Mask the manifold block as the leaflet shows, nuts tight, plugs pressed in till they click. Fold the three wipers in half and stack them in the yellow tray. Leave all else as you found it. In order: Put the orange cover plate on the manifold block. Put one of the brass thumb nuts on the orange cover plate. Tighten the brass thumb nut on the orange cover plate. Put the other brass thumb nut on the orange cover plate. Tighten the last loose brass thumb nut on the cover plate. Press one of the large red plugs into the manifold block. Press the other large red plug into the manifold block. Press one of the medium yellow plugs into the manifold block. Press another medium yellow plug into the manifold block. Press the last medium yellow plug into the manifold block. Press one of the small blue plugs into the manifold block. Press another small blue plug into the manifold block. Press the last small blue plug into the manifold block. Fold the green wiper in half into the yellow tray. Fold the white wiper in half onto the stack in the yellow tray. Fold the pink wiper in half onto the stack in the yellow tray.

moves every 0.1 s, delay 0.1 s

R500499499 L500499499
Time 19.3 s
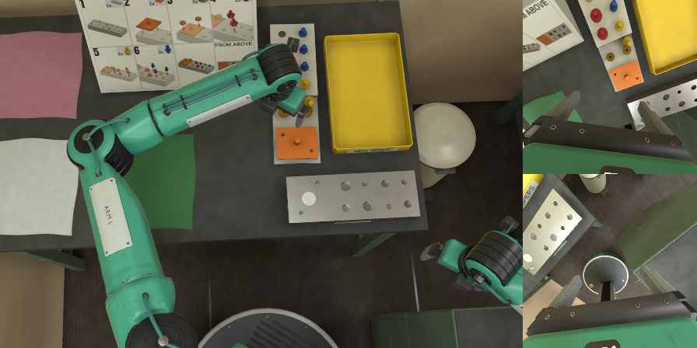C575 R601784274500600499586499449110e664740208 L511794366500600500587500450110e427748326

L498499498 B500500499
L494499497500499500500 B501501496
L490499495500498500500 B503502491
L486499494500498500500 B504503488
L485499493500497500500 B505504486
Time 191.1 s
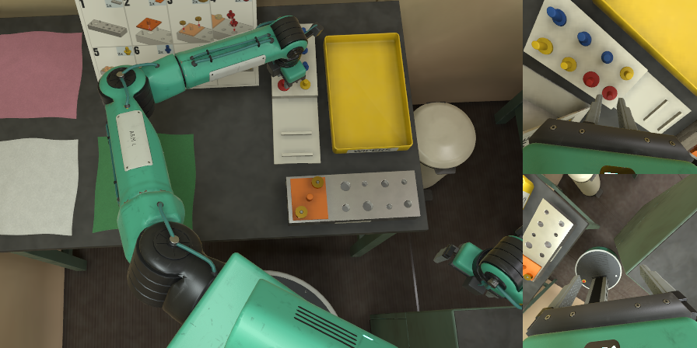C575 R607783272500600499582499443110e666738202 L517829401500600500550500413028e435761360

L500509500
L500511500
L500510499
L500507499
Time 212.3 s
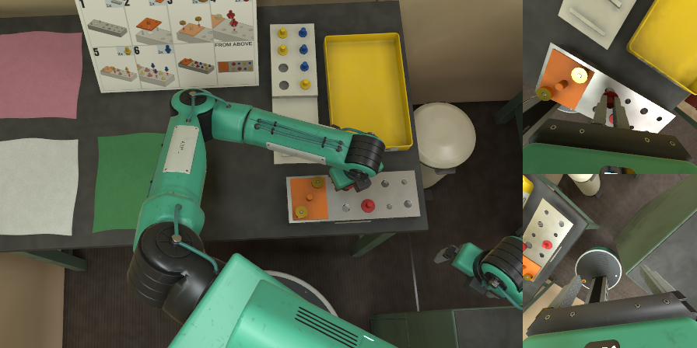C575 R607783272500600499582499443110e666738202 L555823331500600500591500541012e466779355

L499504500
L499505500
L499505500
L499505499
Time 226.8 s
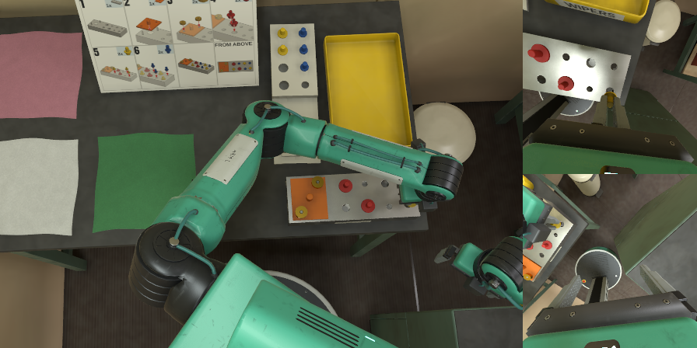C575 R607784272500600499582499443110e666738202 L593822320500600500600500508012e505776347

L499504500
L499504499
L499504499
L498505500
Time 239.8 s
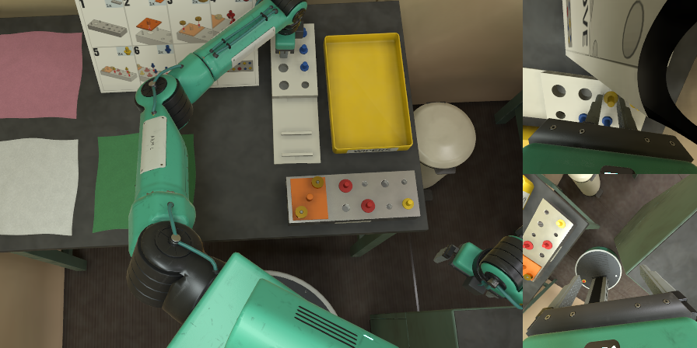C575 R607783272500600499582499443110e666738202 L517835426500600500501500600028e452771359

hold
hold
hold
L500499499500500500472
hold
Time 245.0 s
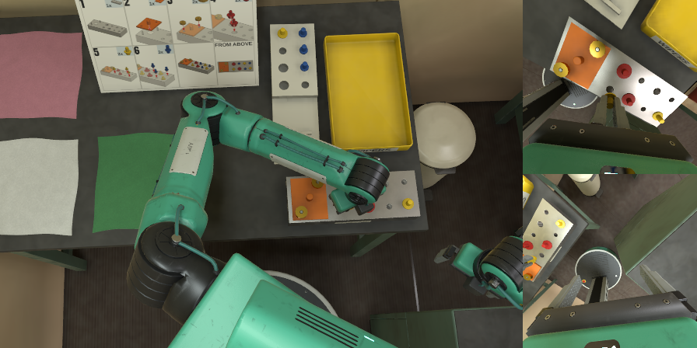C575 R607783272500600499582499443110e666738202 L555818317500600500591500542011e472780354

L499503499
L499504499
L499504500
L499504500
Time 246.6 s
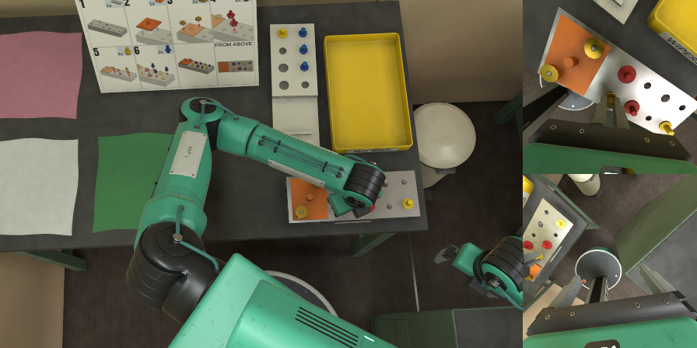C575 R607783272500600499582499443110e666738202 L555827318500600500591500542011e470783352

L499499499
hold
hold
hold
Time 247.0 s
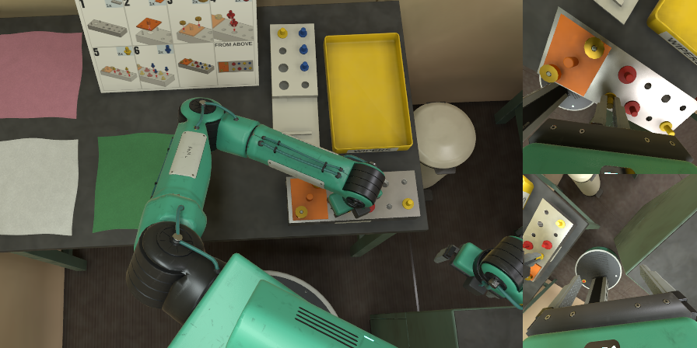C575 R607783272500600499582499443110e666738202 L555827317500600500591500542011e470783352

hold
L499499500
hold
L499500500
L499502500
L499503499
hold
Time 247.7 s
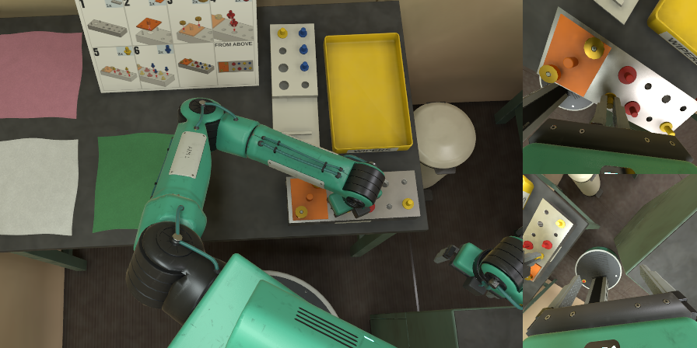C575 R607783272500600499582499443110e666738202 L555827318500600500591500542011e470783352

L500502499
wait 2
L499502500
L500502499
L500502498
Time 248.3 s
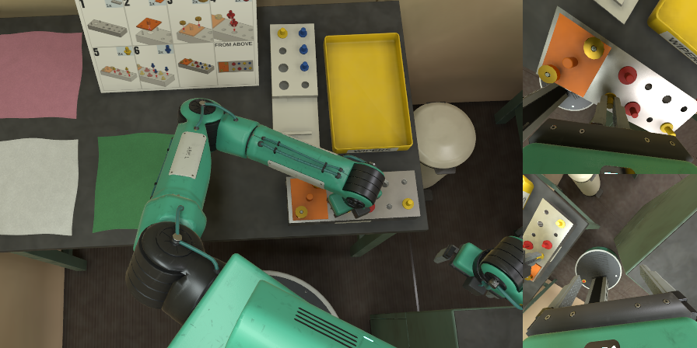C575 R607783272500600499582499443110e666738202 L555828318500600500591500542011e470783352

L499502499
hold
L499502499500500500500
hold
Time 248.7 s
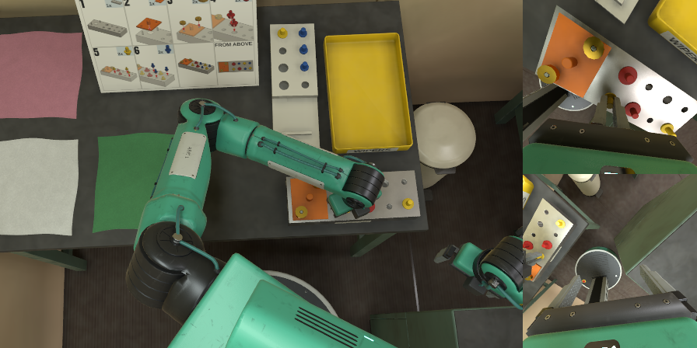C575 R607783272500600499582499443110e666738202 L555828318500600501591500542011e470784352

L498503499
L498504499
L498505499
L498505499500500501500
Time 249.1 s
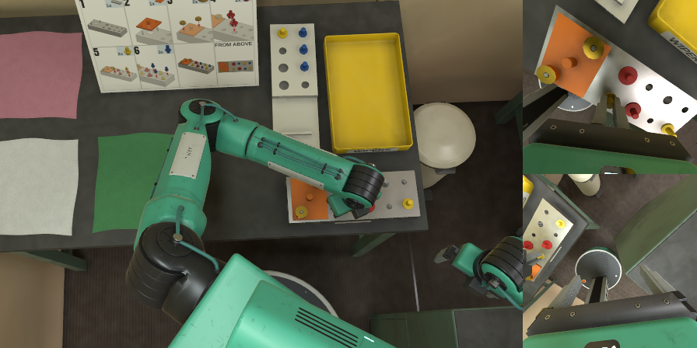C575 R607783272500600499582499443110e666738202 L555829318500600501591500542011e470784352

L498506499
L498507499
L498507500
L498507500
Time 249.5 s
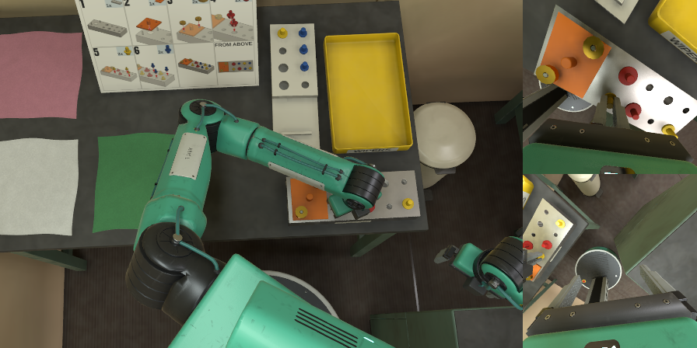C575 R607784272500600499582499443110e666738202 L555830318499600501591500542011e470784351

L498506500
L498506500
L498507500
L498508499
hold
L498509499
hold
L497508500
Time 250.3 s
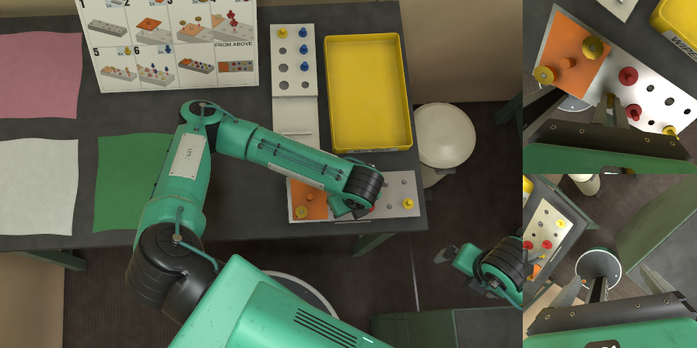C575 R607783272500600499582499443110e666738202 L555830318500600501591500542011e470784351

L499500500500500500500
hold
hold
hold
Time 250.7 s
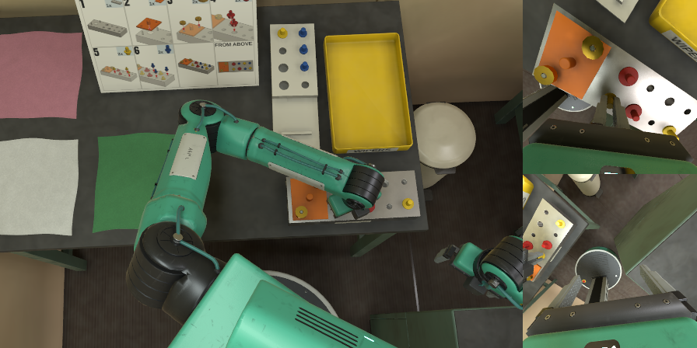C575 R607783272500600499582499443110e666738202 L555830318499600501591500542011e470784351

hold
L499499500
hold
L499498500
hold
hold
L499499499
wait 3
L499499500500500500517
hold
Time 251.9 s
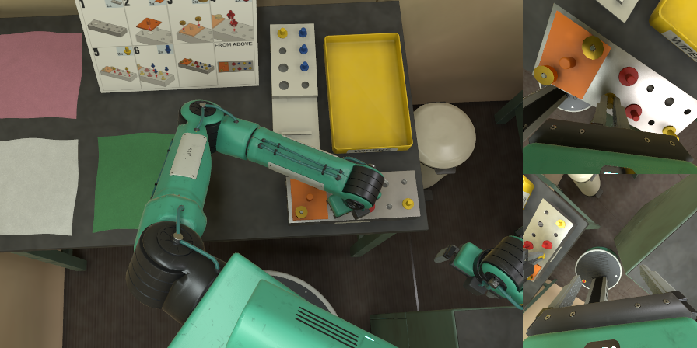C575 R607783272500600499582499443110e666738202 L555830318499600501591500542011e470784351

hold
hold
hold
hold
L499493499
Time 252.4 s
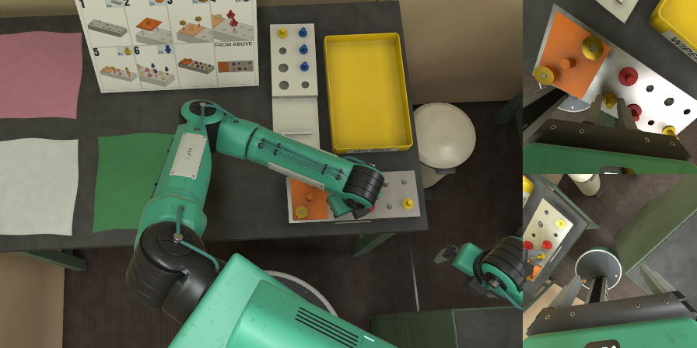C575 R607783272500600499582499443110e666738202 L555830318499600501591500542028e470784351

L499486499
L499477501
L498471503499499499500
L495473512499496499500
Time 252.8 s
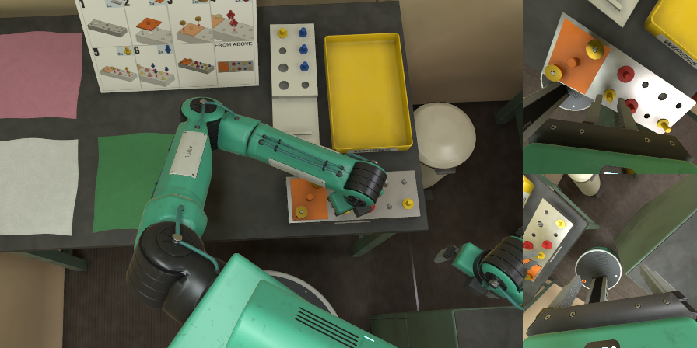C575 R607783272500600499582499443110e666738202 L555821318500600500591500542028e471782353

L491482523500492500500
L488491534500488500500
L486498542500485500500e475489507
L485501544500484500500
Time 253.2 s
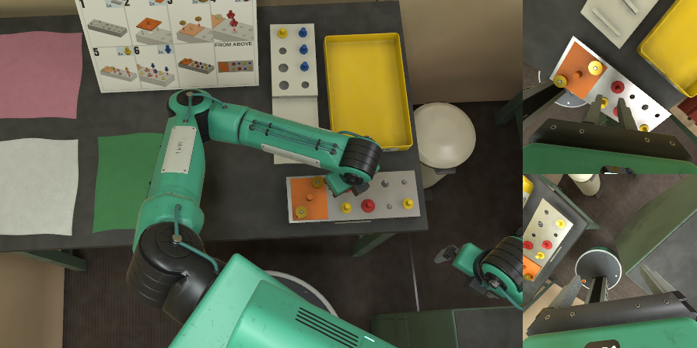C575 R607783272500600499582499443110e666738202 L550816332500600500582500557028e462777356

L485501545500484500500
L486501544500484500500
L486501544500485500500
L485501544500485500500
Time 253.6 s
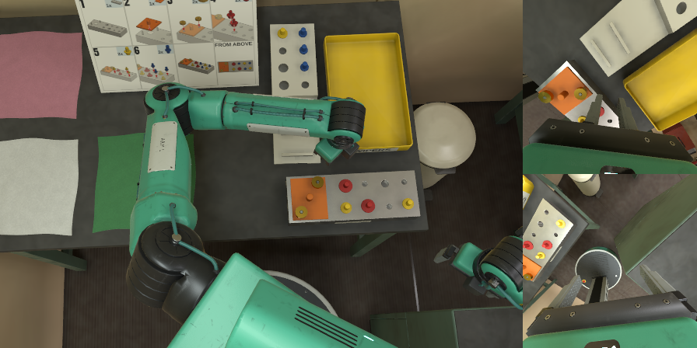C575 R607783272500600499582499443110e666738202 L544817352500600499566500575028e453774357

L485501544501485500500
L485501544501484500500e489491503
L486500543500484500500
L486500544500485500500
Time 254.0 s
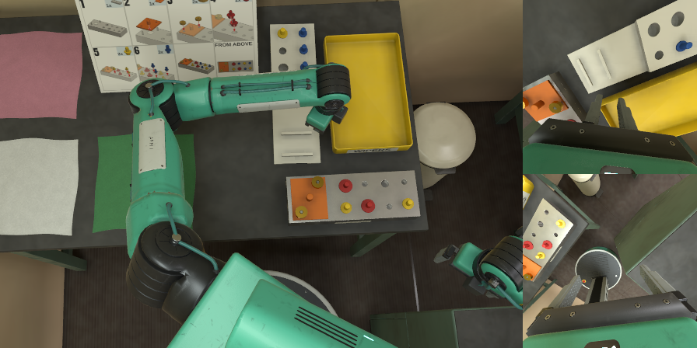C575 R607783272500600499582499443110e666738202 L538817372500600499546501589028e447771358

L486501544501485500500
L486500544501484500500
L486500544501484500500
L486501544500485500500
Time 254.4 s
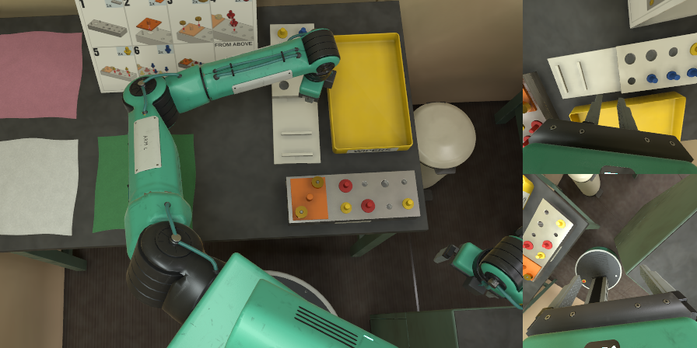C575 R607783272500600499582499443110e666738202 L532818392500600500524500597028e445769359

L486501543500485500500e505492505
L487500541501484500500
L487499539501484500500
L486500539501490500500
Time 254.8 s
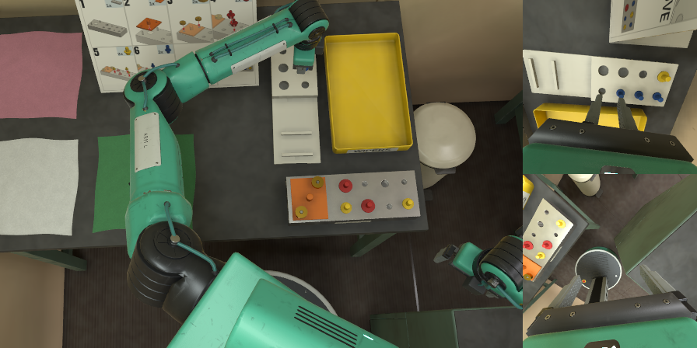C575 R607783272500600499582499443110e666738202 L526818411500600499500501600028e448766361

L485500542
L484500543
L485502542
L486512537
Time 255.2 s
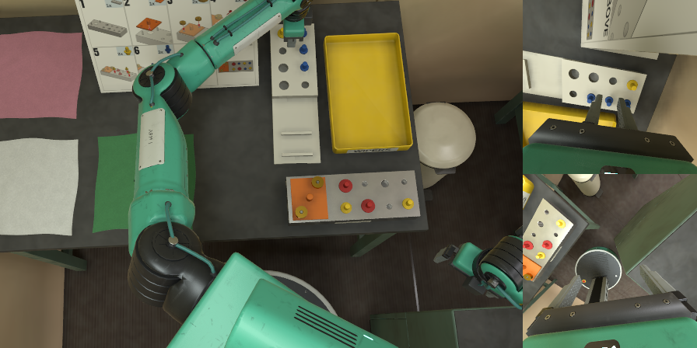C575 R607783272500600499582499443110e666738202 L519819430500600499497501600028e454763363

L489522529
L493529517
L498530505
L500524499
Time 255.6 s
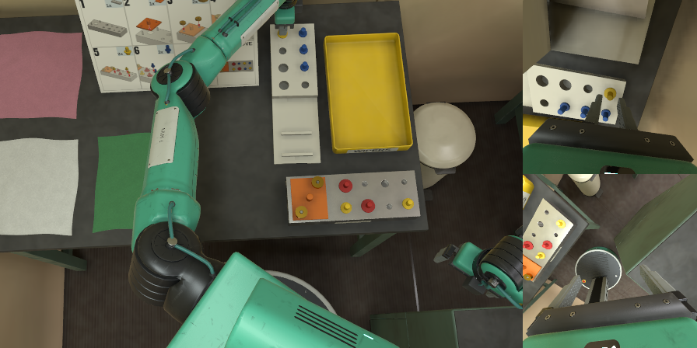C575 R607783272500600499582499443110e666738202 L516831439500600499497501600028e462764363

L500514498
L500507498
hold
hold
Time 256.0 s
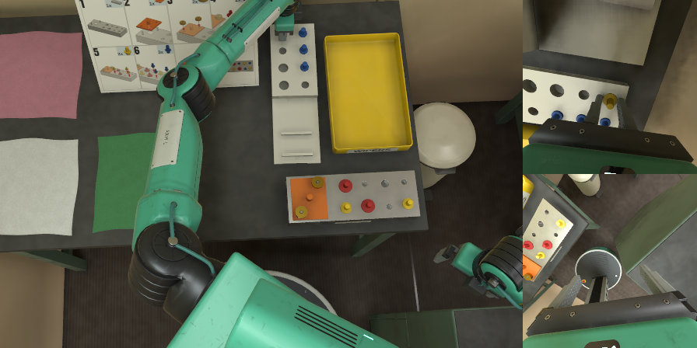C575 R607783272500600499582499443110e666738202 L516835438500600500497500600028e464766362

hold
hold
hold
L500498498
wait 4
L500498500
hold
hold
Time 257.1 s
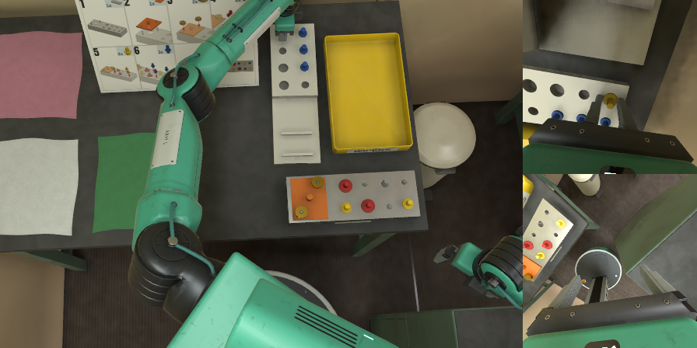C575 R607783272500600499582499443110e666738202 L516835439500600500497500600028e464766362

hold
L499499498500500500471
hold
hold
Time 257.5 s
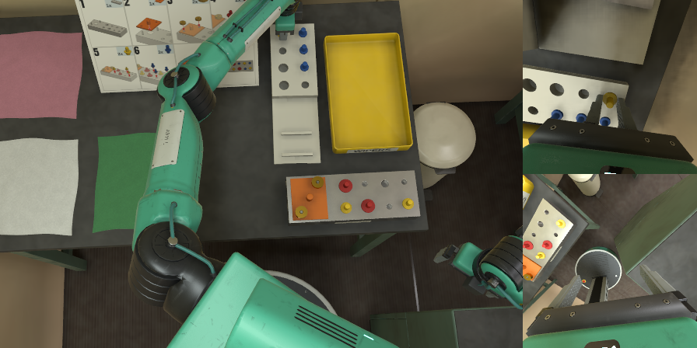C575 R607783272500600499582499443110e666738202 L516835438500600500497500600012e464766362

hold
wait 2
L499493499
L499486499
L499476499e497489505
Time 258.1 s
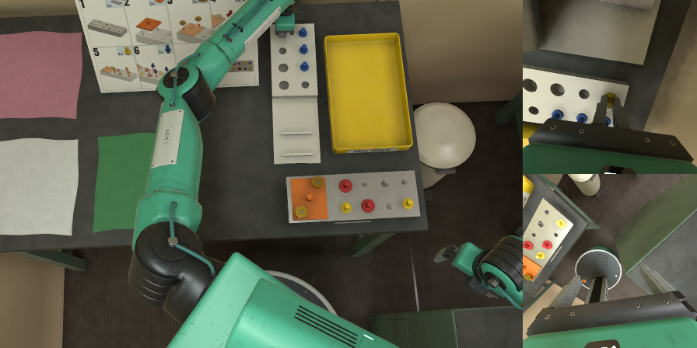C575 R607783272500600499582499443110e666738202 L516833439500600500497500600011e463765363

L500467497e494486506
L504460491
L509461482
L516474471
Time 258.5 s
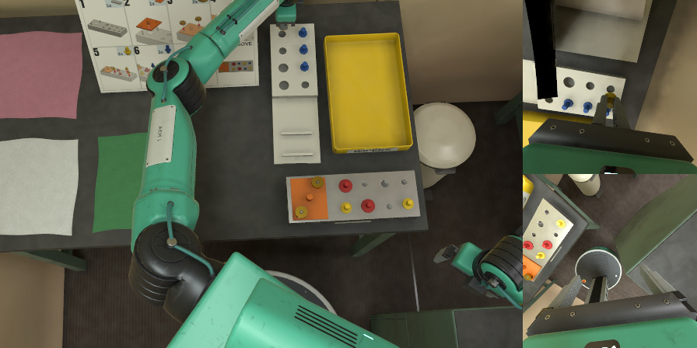C575 R607783272500600499582499443110e666738202 L518819436500600501497499600011e457760364

L522488462
L524497458
L525498458499501500500e500507497
L523499461499507500500
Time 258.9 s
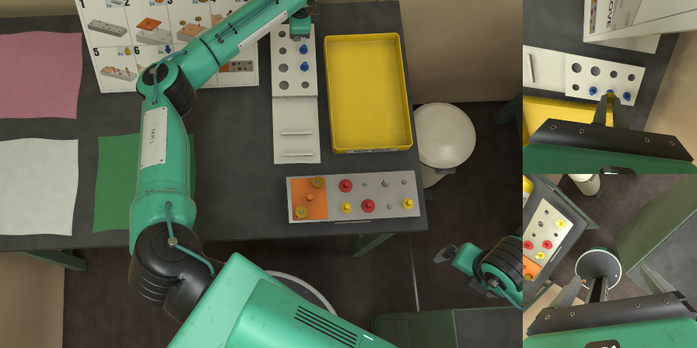C575 R607783272500600499582499443110e666738202 L527814420500600501497499600011e454764363

L520499465499514500500
L521500464499518500500
L523500462500519499500
L524499460500519499500
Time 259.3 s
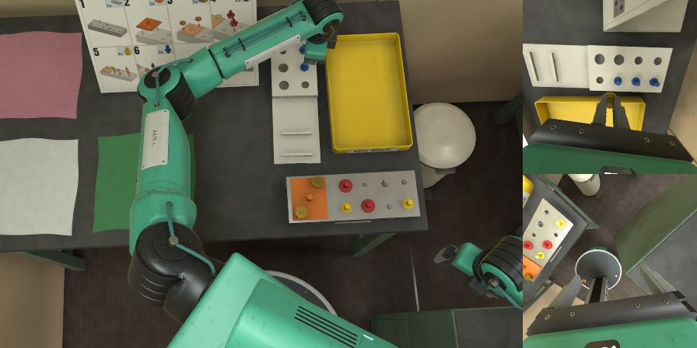C575 R607783272500600499582499443110e666738202 L537814405500600500519500598011e455766362

L524498460500518500500e512503499
L524499460500518500500e514502500
L523499460499519500500
L523499460499519500500
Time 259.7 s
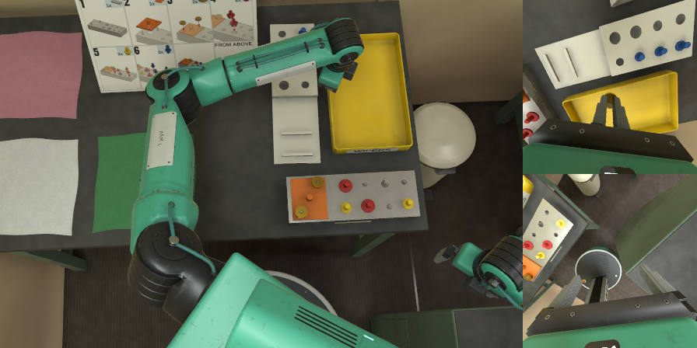C575 R607784272500600499582499443110e666738202 L548814387500600500546500589011e460768361

L524498461500518500500
L523499461500518500500
L523499460500519500500
L523499460500519500500e523502498
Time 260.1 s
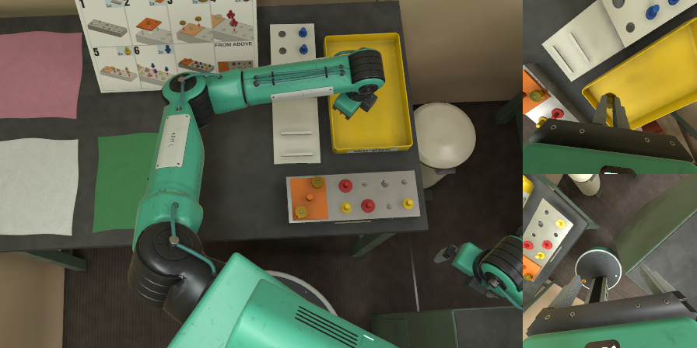C575 R607783272500600499582499443110e666738202 L559814370500600500569500572011e468771360

L524499461500518500500e525500498
L524499461499518499500
L523499461499519499500
L523499461500519500500
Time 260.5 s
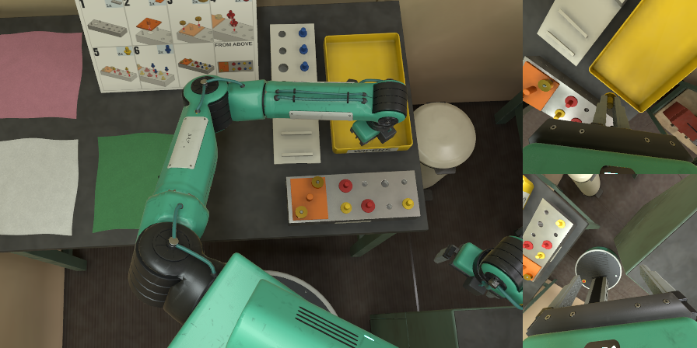C575 R607783272500600499582499443110e666738202 L570814353500600500587500550011e479771358

L522499462500518500500
L517501467500514500500
L511503474500509499500
L505505481500505499500
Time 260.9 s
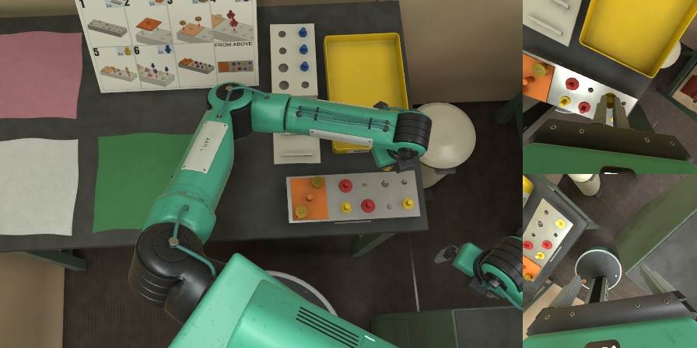C575 R607784272500600499582499443110e666738202 L579815337500600500596500528011e489773355

L500506487
L499504494
L499501498
hold
